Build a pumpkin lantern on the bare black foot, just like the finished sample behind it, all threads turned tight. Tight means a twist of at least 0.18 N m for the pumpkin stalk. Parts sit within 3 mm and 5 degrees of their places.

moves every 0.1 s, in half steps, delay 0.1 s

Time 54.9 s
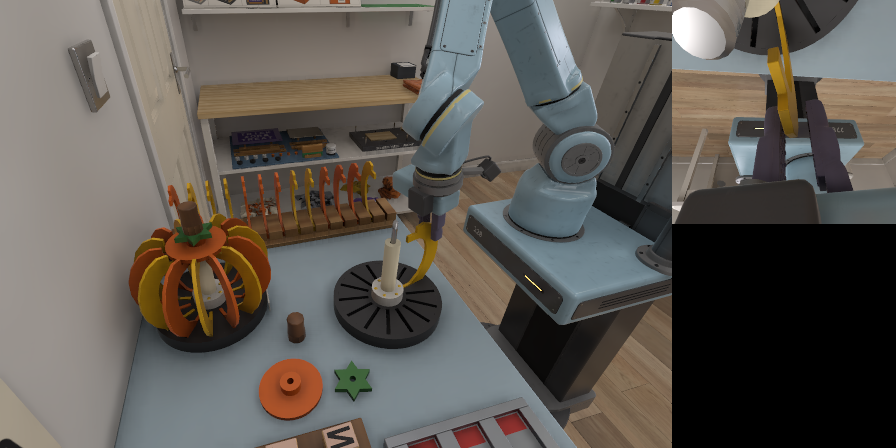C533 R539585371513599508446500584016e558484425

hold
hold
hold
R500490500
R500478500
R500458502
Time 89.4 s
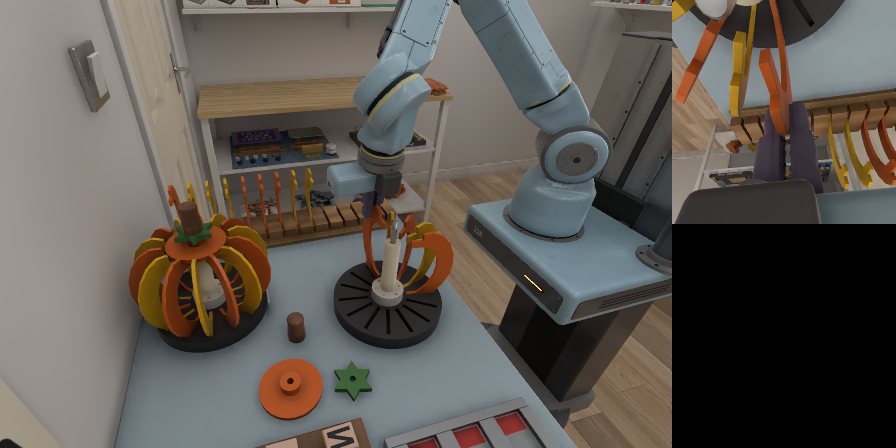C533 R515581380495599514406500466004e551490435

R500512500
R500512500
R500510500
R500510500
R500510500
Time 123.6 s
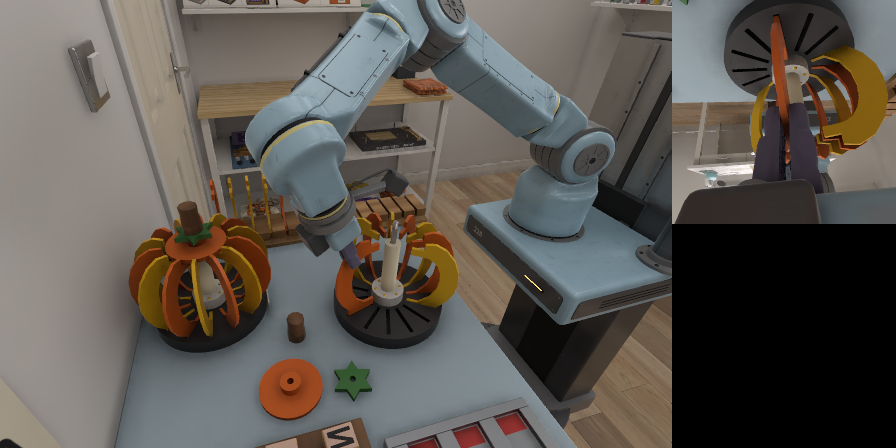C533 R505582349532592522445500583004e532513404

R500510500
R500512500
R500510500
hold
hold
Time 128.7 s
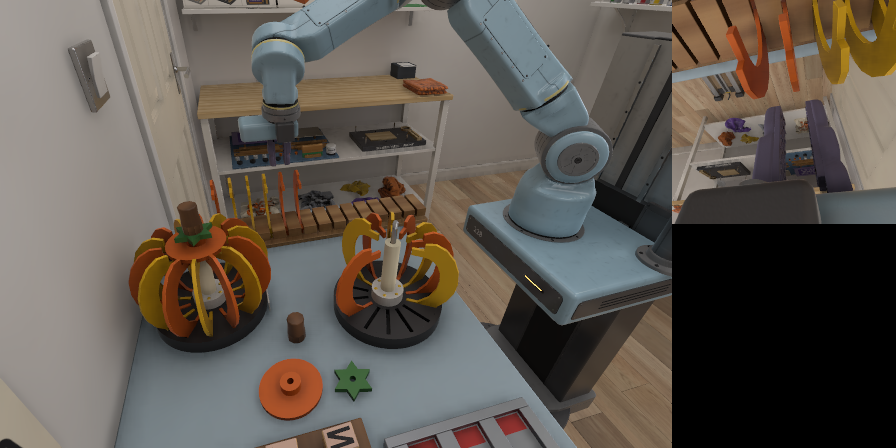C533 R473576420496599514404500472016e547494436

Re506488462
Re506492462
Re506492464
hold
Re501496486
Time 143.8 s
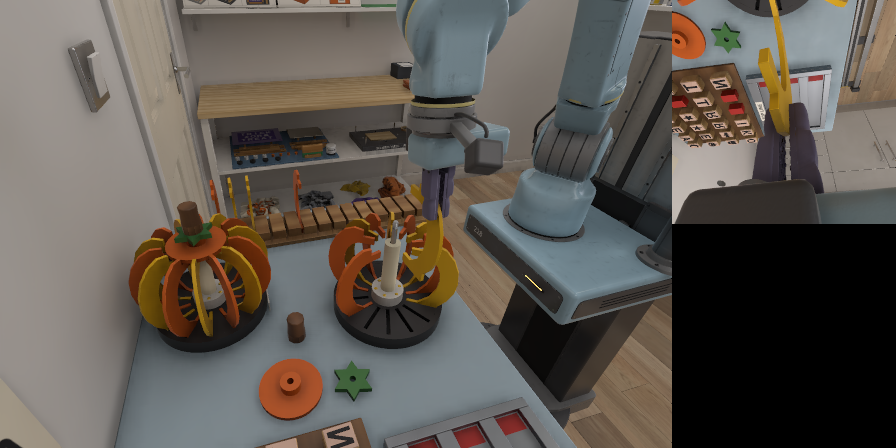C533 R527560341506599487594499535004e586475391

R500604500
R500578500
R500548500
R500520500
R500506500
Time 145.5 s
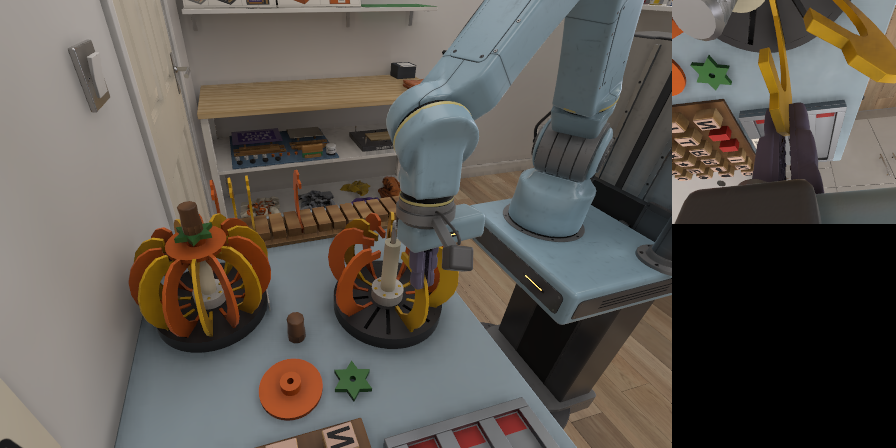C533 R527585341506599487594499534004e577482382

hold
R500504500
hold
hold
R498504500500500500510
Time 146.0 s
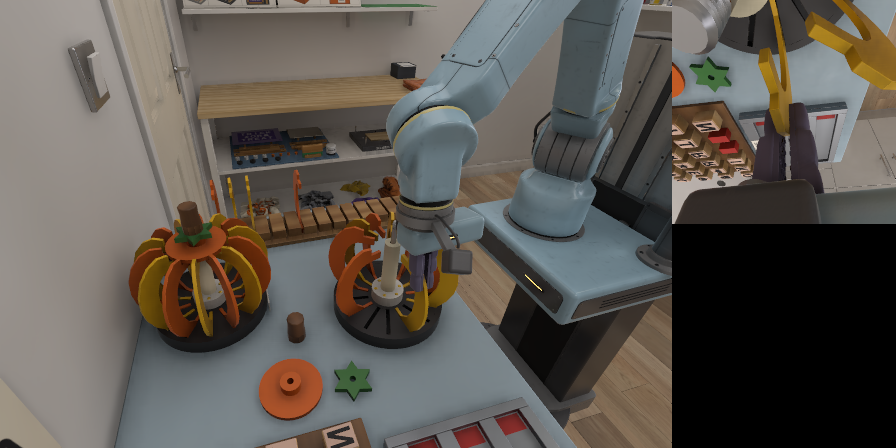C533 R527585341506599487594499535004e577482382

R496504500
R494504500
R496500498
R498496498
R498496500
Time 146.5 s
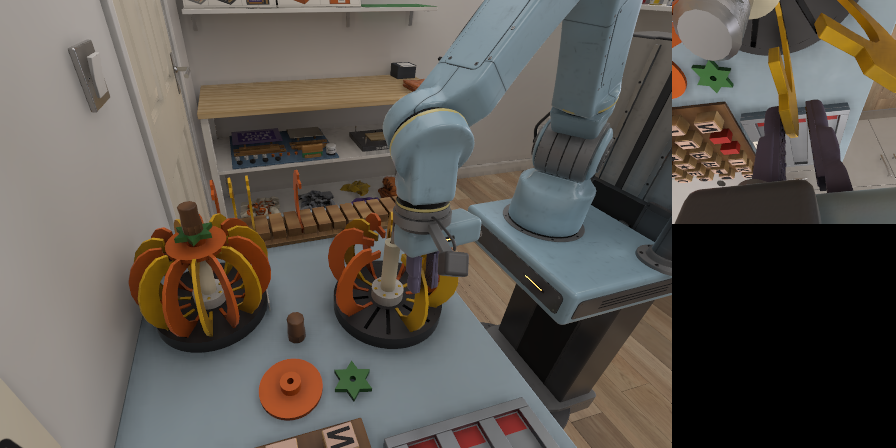C533 R526586341506599487594499535016e576483381

hold
R498498500
hold
hold
hold
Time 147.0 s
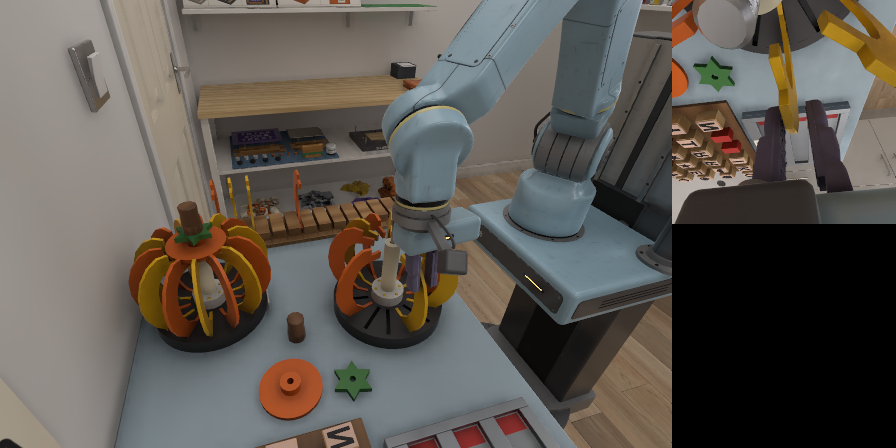C533 R526585341506599487594499535016e576483382

R500492500
R500480500
R500460500
R498444504
R483442519498502500500
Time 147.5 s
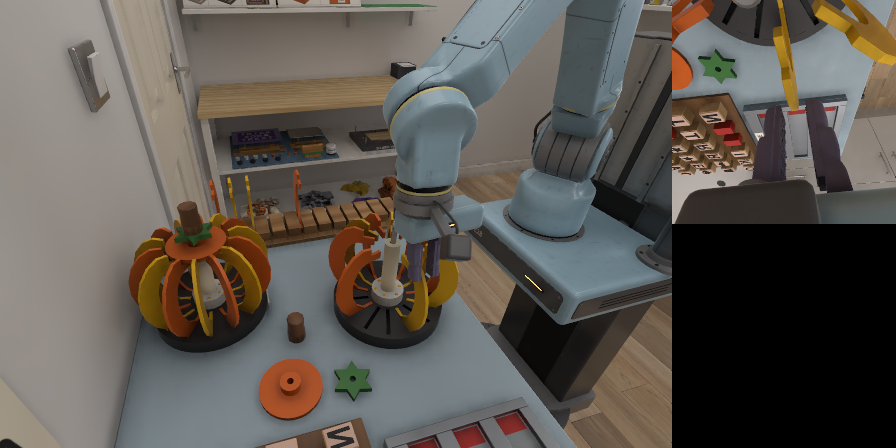C533 R526577341506599487594499535016e579480384

R463452538496502498500
R436474562494502498500
R416492581492502497500
R406500590492502497500
R406498592492502497500
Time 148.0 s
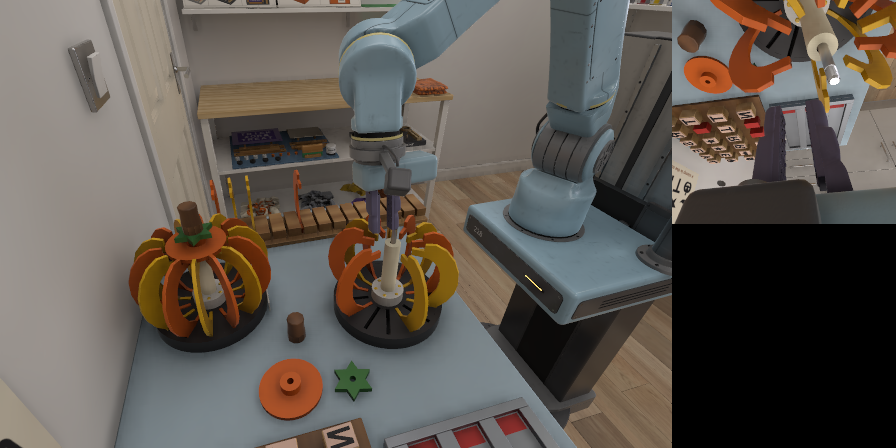C533 R508571358508598481594499533016e571481393

R408500592492504497500
R408500590490504497500
R406500590490502497500
R406498592492502497500
R408500590492504499500
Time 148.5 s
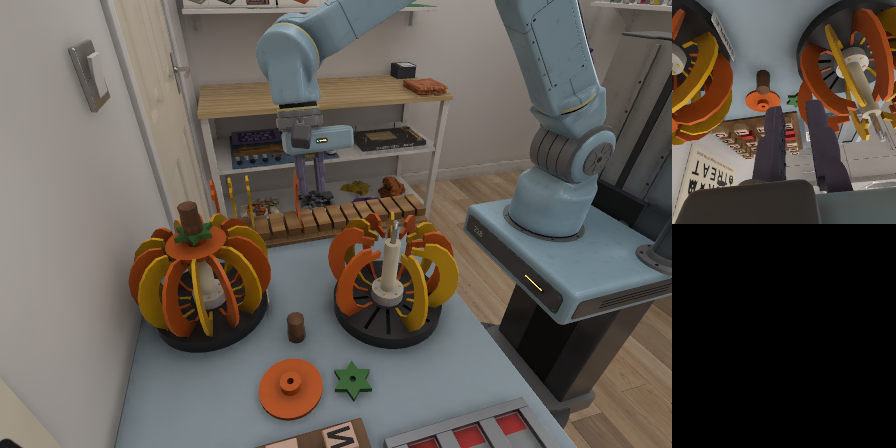C533 R483570383510596472595499530016e553490404

R408500590492504499500
R408500590492502497500
R410500588492502497500
R418506583492504499500
R434516566492504499500
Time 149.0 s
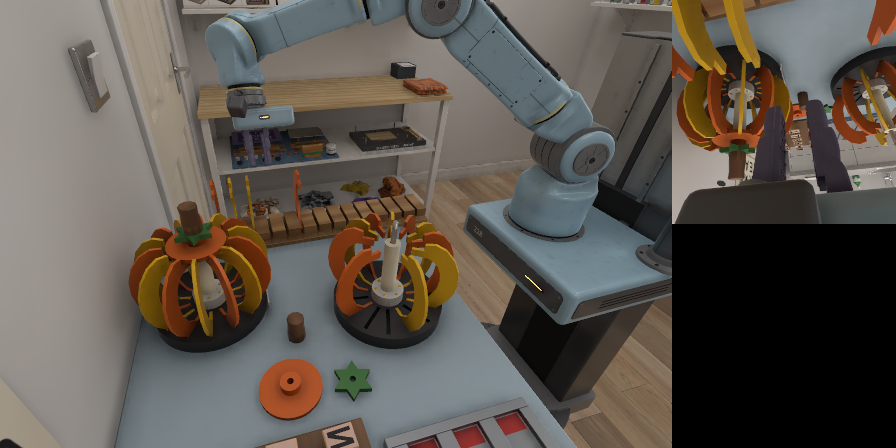C533 R460570406511593465596499528016e537504416

R457528539
R483536515
R498522500
hold
hold
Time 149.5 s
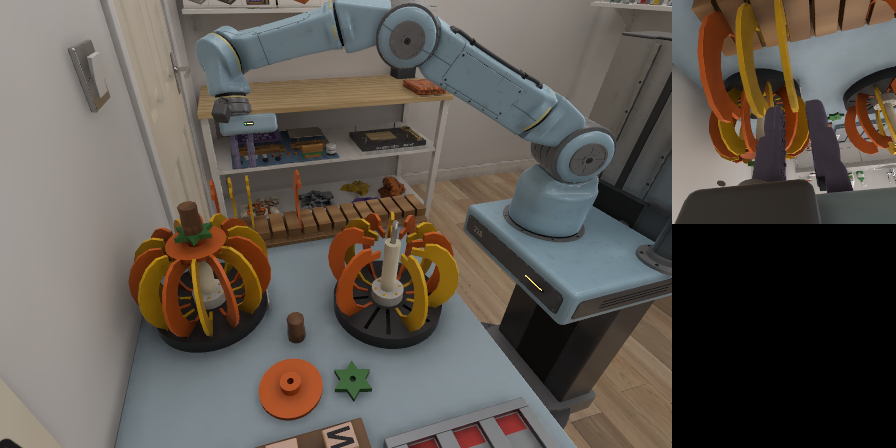C533 R453576413511592462596500527016e528517423

hold
R498520500
R498542502
R502548502
R508536503
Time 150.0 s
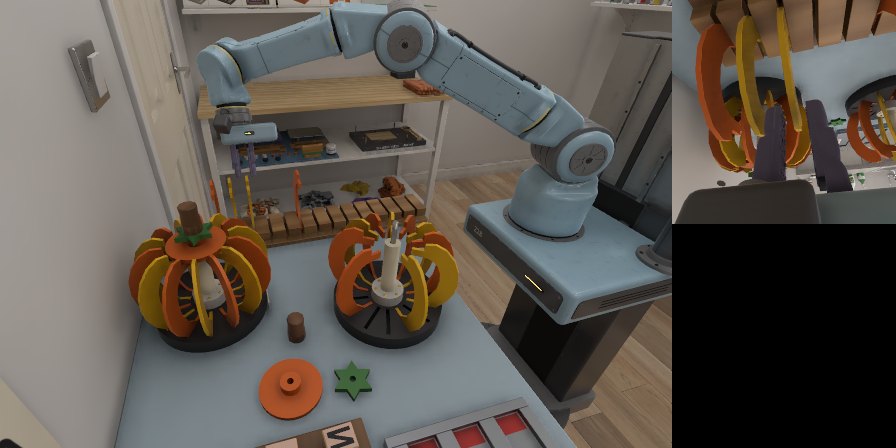C533 R453583413511592463596500527016e527518423

R506518502
R502506500
hold
R500500500500500500484
hold
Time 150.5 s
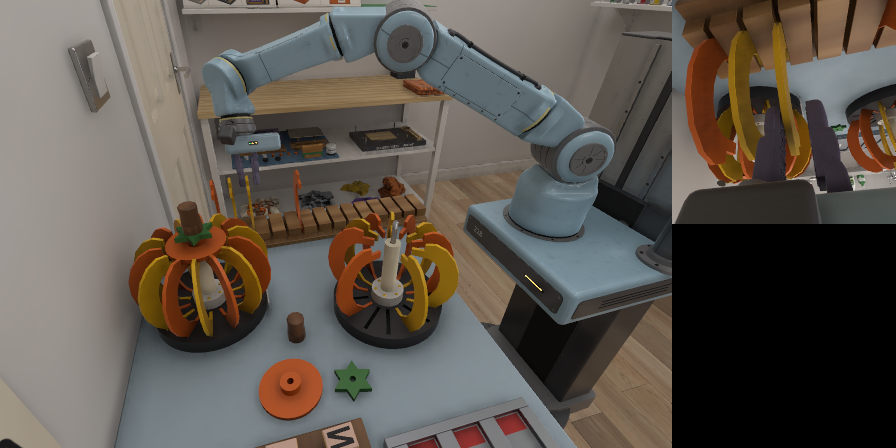C533 R454586413510592463596500527016e527518423

hold
hold
hold
hold
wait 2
R500476500
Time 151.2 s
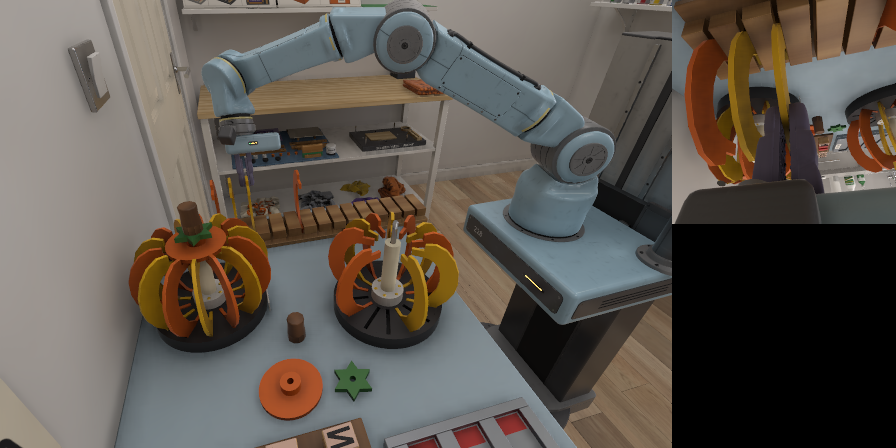C533 R454586413511592463596499527004e527518423

R502452498500498502500
R513438487500490502500
R526438470500478500500
R548442445500462498500
R565450426500446498500
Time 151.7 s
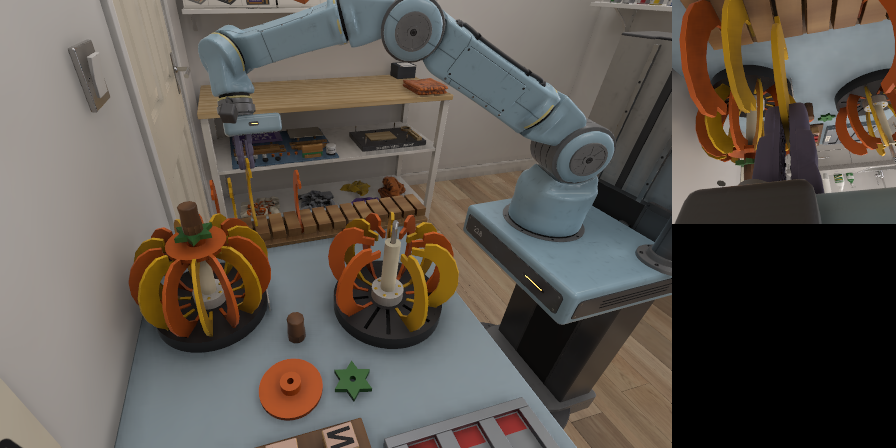C533 R458572409514592464593500538004e532510420

R574456417500440500500
R576456415500438500500
R576454415500436500500
R574454415500438498500
R574454417502438498500
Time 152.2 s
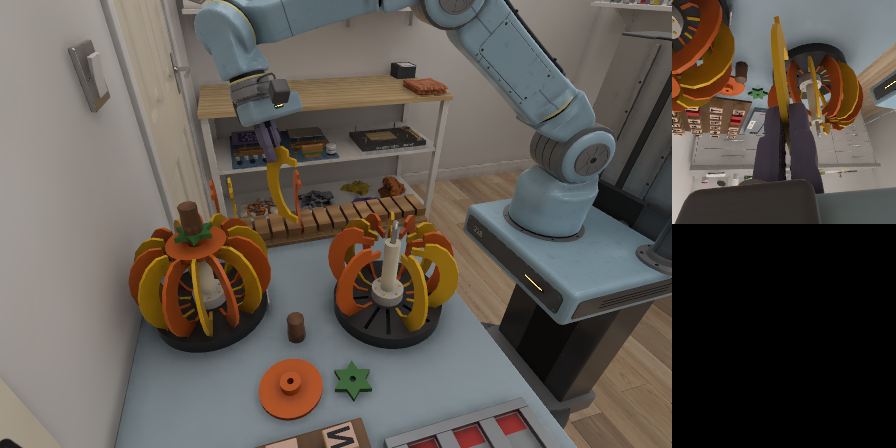C533 R478560386532592477557501582004e542498408

R574452417502438500500
R574454419500438500500
R569458422500442500500
R559468432500450498500
R546480447500460498500
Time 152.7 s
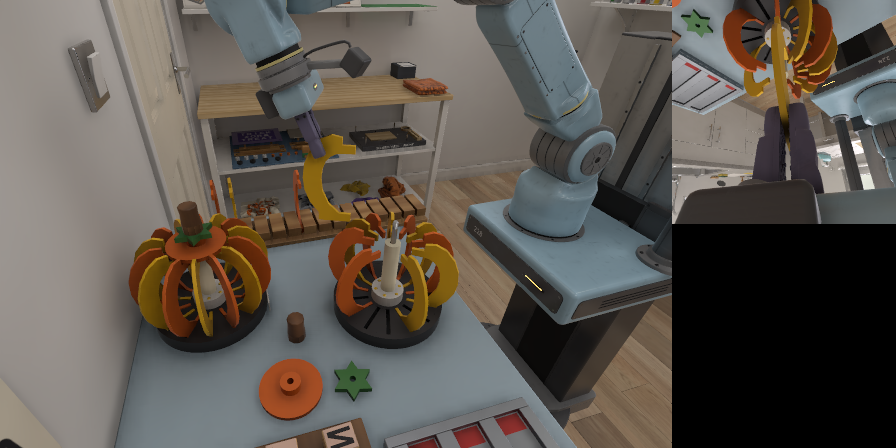C533 R497547364538592498504500600004e552492398

R526504470500476500500
R513520487500488500500
R502516494
R498506498
hold
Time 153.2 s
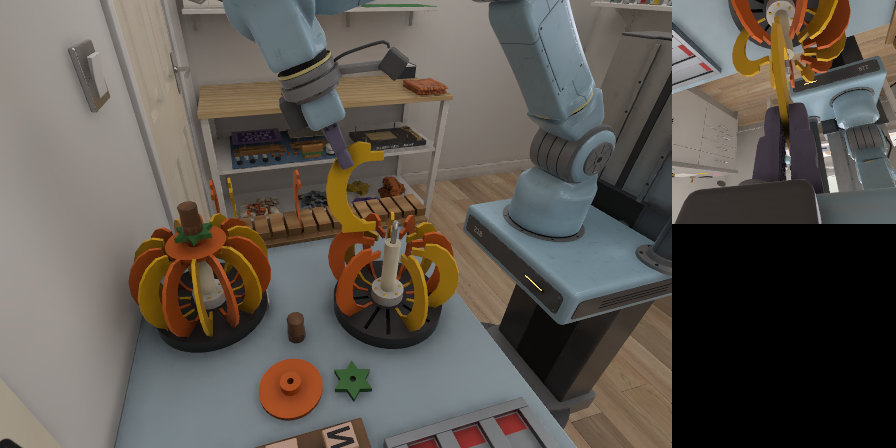C533 R502549358539592505487500599004e553492395

hold
R498516498
R498536496
R498568496
R498594498e478520499
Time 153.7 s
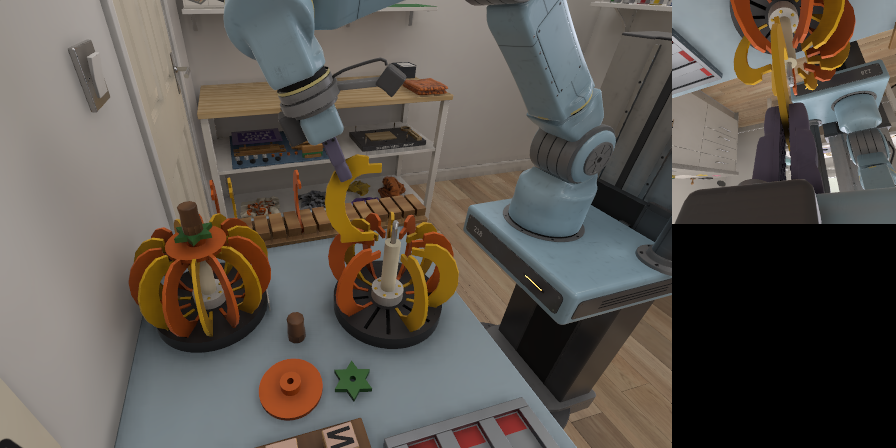C533 R502554358539592505488500599004e552493395

R498606500
R498602500
R500576500502500500500
R500548500
R500520500
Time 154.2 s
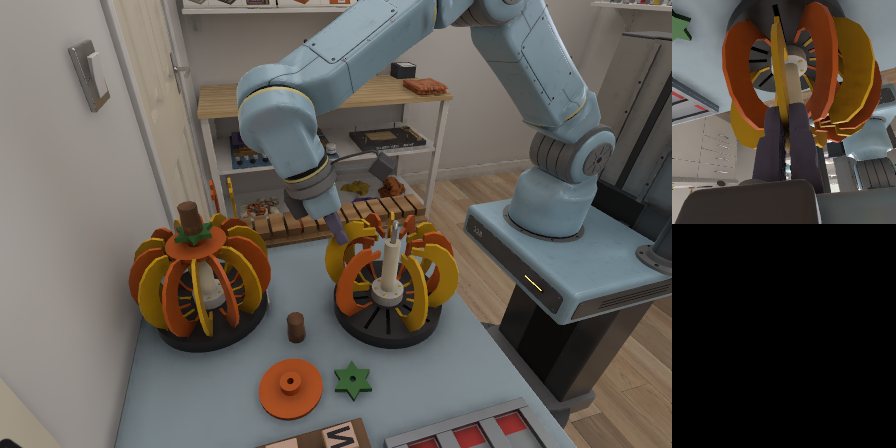C533 R502580358539592506488499599004e546500393

R500506500
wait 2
R500500500
R502504500
R502508500
R500510500
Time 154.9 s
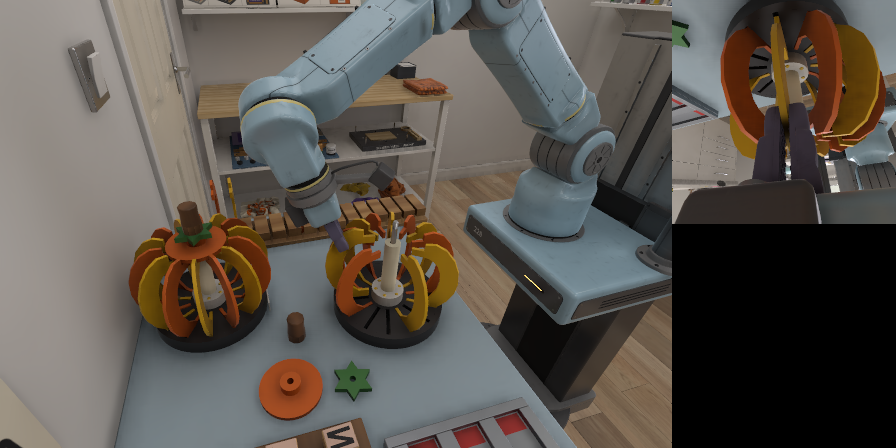C533 R502581358539592506488499599004e545500393

R498510500
R500510500
R500512500
R500512500
R500510500
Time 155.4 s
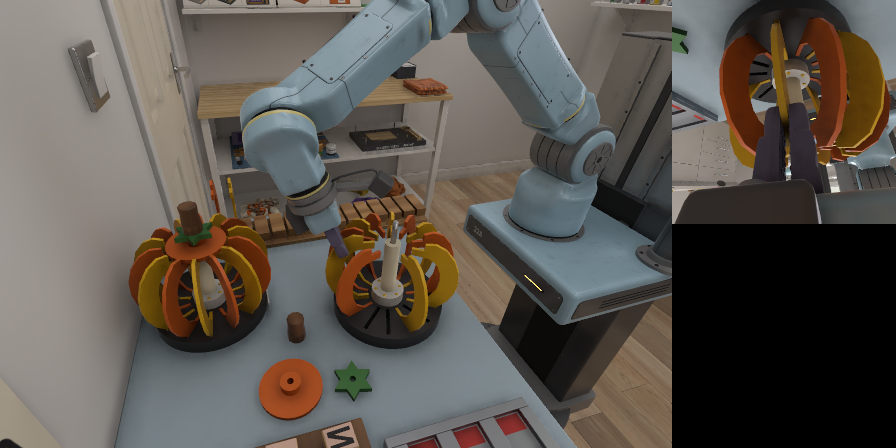C533 R502584358539592506488499599004e545501393

hold
hold
hold
R500500498498500500510
R500500496
R500500496
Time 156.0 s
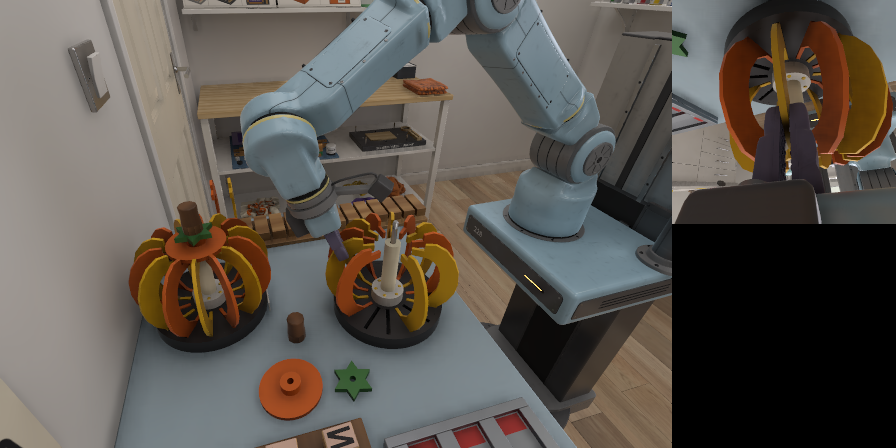C533 R502585357539592505488500599013e544501393

R500500494
R500498496
R500496498
R500496498
hold
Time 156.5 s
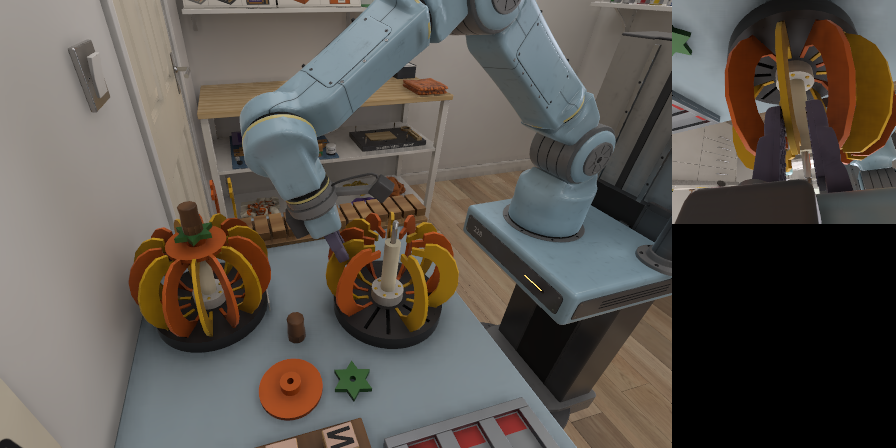C533 R502585356539592505488500599016e544501392

hold
hold
R500492500
R500480500
R500458500
R500444502500502500500
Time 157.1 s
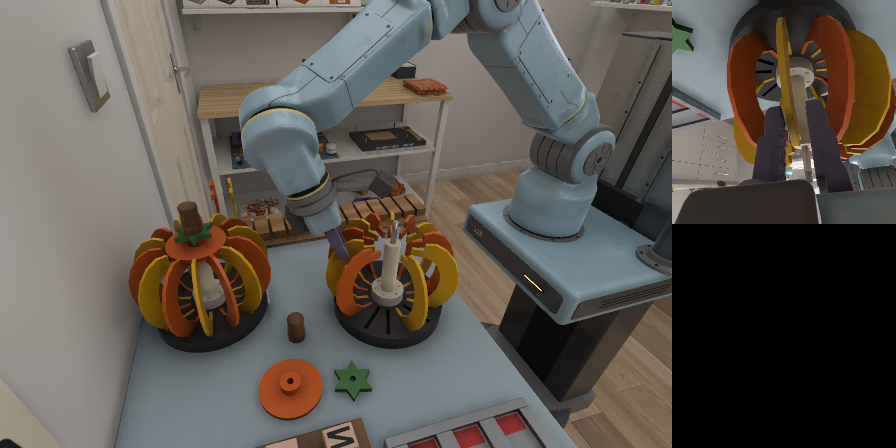C533 R502581356539592505488500599016e546500393

R489444513500510500500
R472454530500522500500
R449474551500538500500
R429490569500550500500
R419500579500558500500
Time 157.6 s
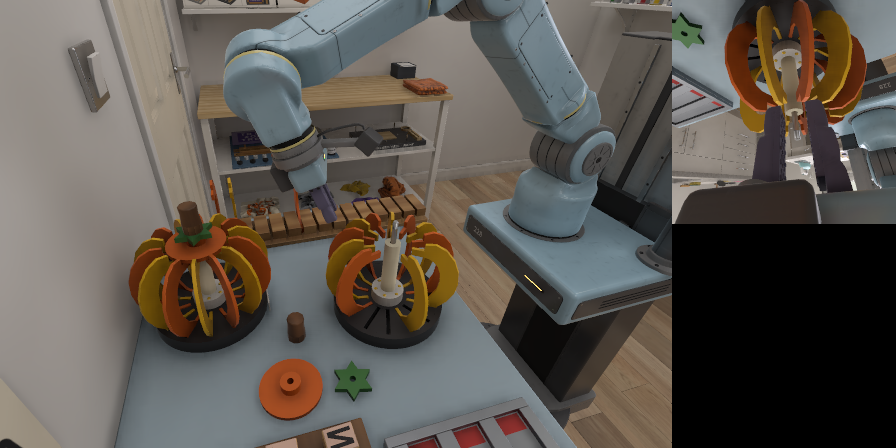C533 R494570364539592497509500600016e544499399

R412502582500562500500
R412500584500564500500
R412500586500564500500
R412500586498564500500
R410500584498564502500
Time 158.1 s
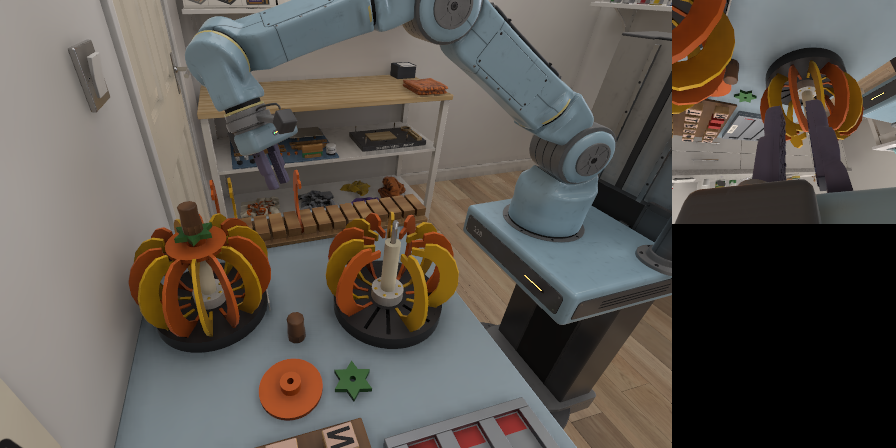C533 R470570387531592476564499577016e533510412

R410500584500562502500
R414502581500560502500
R427510569500550500500
R444520554500540500500
R468530528500522502500
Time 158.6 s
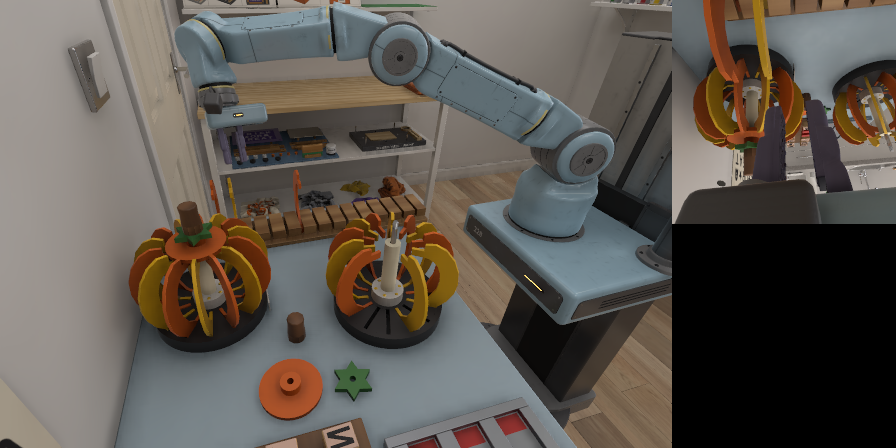C533 R449570407515592464593499537016e523526422

R487532511500508502500
R496520502
hold
R500500500500500500500
hold
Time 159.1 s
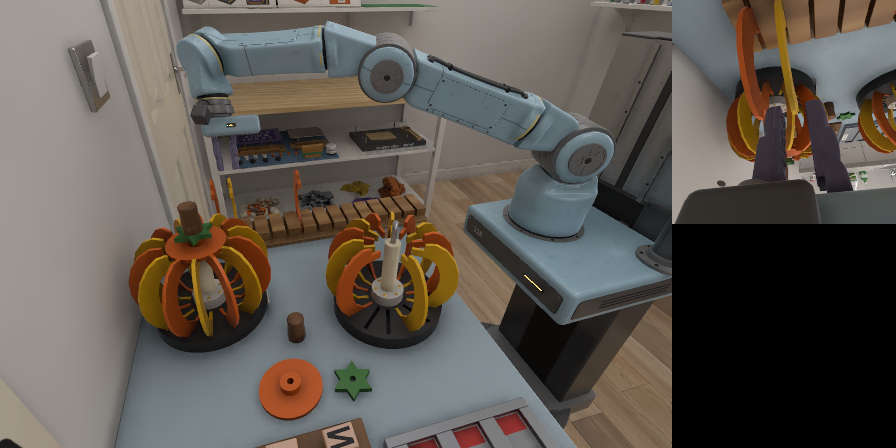C533 R445576411510592463596500527016e521531425

R500504500
R500520498
R498538496
R502544498
R506538500
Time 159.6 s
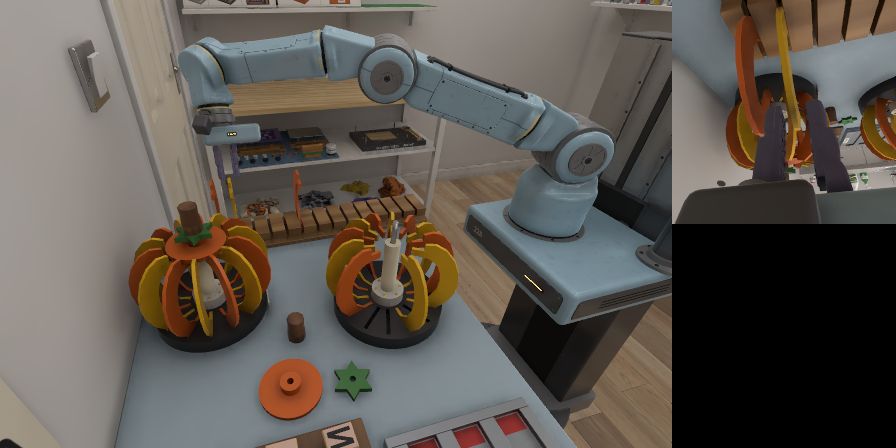C533 R445582411511592463596500527016e521531424

R506520500
hold
hold
R500498500500500500484
hold
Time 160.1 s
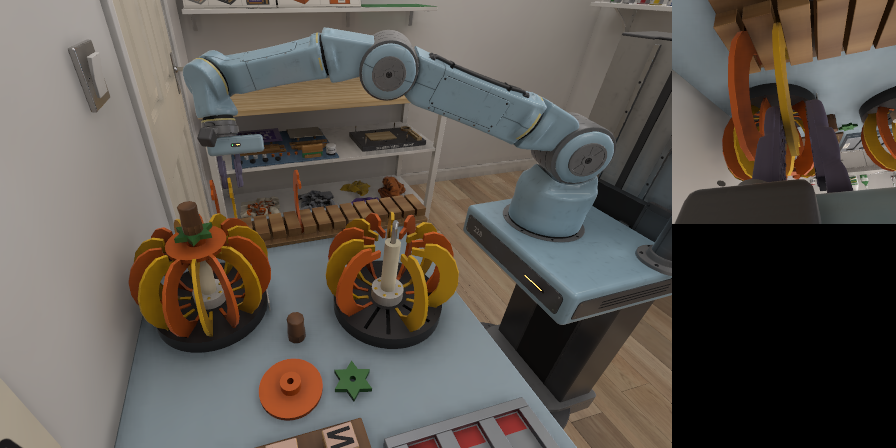C533 R446586411510592463596500527013e521530424

hold
hold
hold
hold
R500476500
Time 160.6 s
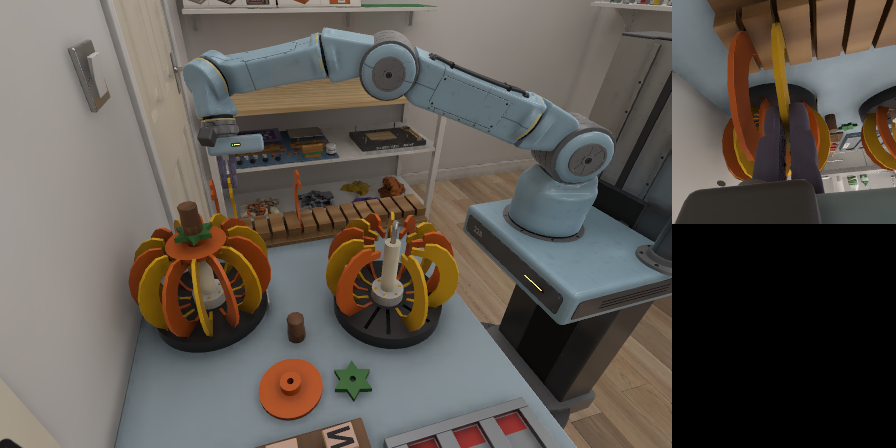C533 R446586411511592463596500527004e521530424

R502452498500498502500
R513440489500488502500
R526440474500476500500
R547448453500456498500
R566458434500438498500
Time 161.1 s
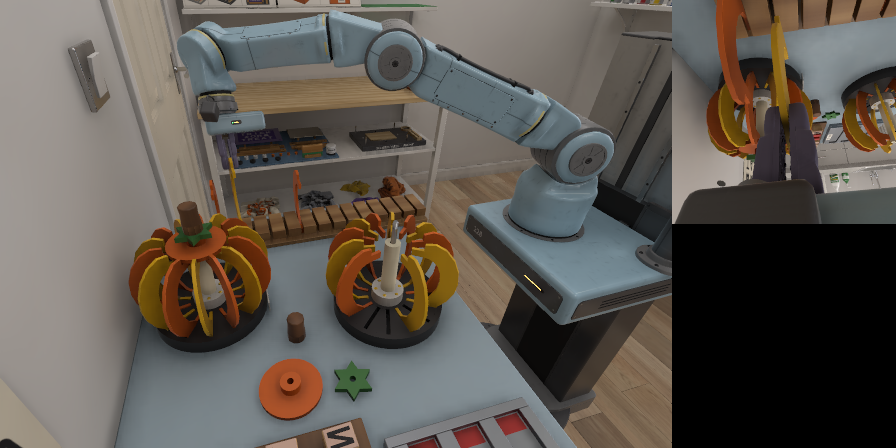C533 R450573407515592464592500539004e523525423

R577460423500426500500
R581460421500422500500
R581458421502420500500
R582458419502420498500
R582458419502420498500
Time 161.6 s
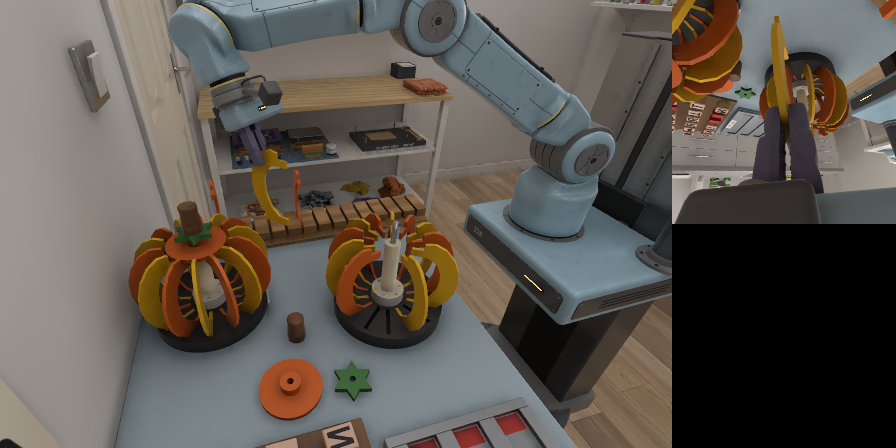C533 R471561386534592483544500590004e533510410

R579458421500420500500
R579456421500420500500
R579456421500420500500
R577458421502420500500
R575458421502420500500
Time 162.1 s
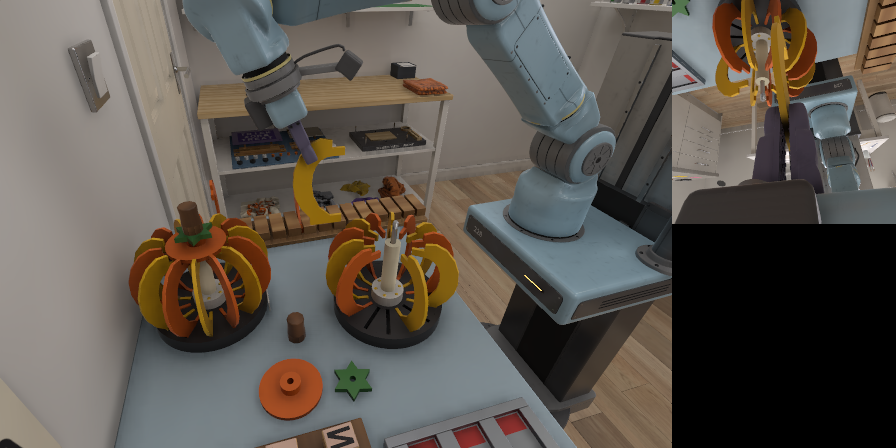C533 R492549365537592511470500595004e545499396

R571460423500424498500
R567466426500428498500
R552492441500442500500
R539518456500458500500
R520532477500476500500
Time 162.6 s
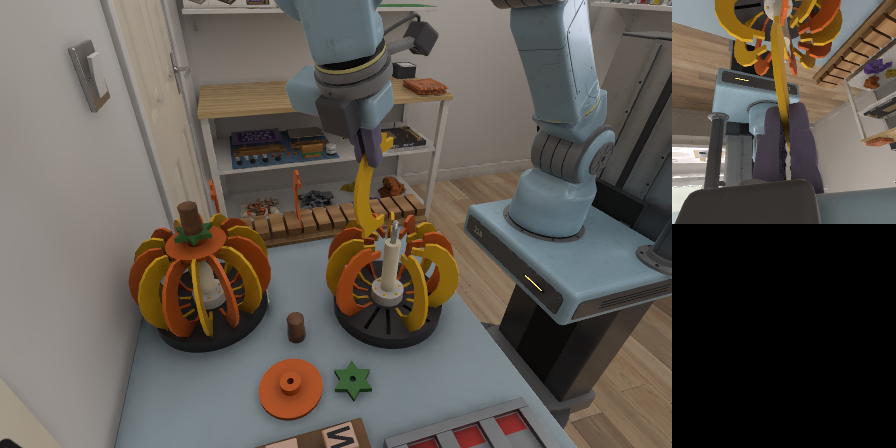C533 R509543346523592532419500558004e558493385

R507534490e496502504
R500522498
R500508502
R502500500
hold
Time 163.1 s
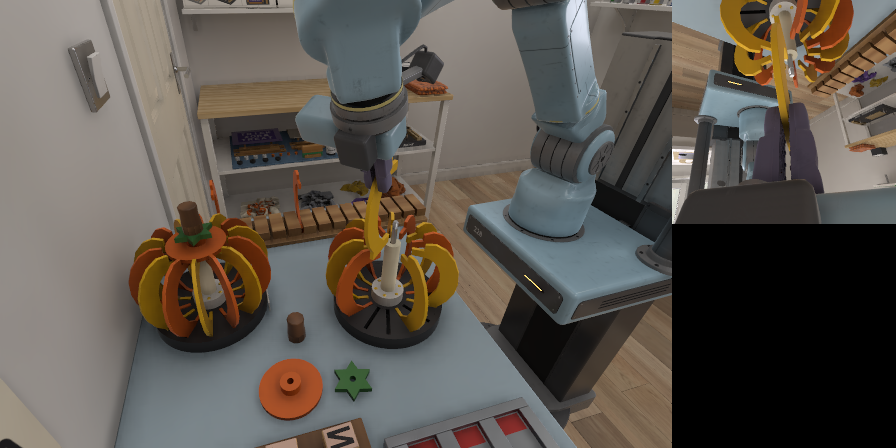C533 R511548344521592533415500553004e558493384

R498502500
R500516500500498500500
R500536502
R500568502502500498500
R498596500
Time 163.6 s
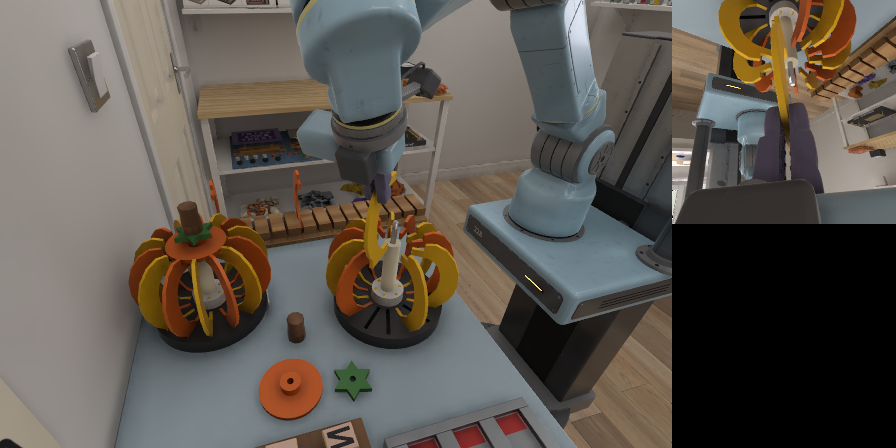C533 R511557344521592534415500552004e556494384

R498608498500500500500
R498604500
R500578500
R500548500
R500522500
